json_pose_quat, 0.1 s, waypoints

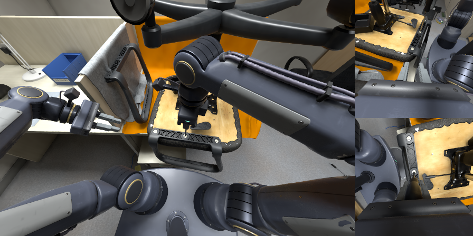R 271 13 235, 10 3 -99, 99 -8 10, 27. L 244 276 190, 20 -74 -65, -97 -26 0, 26. Base. Head 9 54. Camera 42 12 572, 57 9 -81, 15 -99 0
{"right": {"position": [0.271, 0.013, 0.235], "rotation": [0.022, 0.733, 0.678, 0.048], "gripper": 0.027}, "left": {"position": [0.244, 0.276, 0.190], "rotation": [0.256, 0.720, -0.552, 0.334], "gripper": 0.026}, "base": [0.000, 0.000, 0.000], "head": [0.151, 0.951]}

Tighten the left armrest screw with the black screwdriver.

{"right": {"position": [0.269, 0.012, 0.234], "rotation": [0.031, 0.624, 0.780, 0.043], "gripper": 0.000}, "left": {"position": [0.244, 0.277, 0.190]}, "head": [0.149, 0.951]}
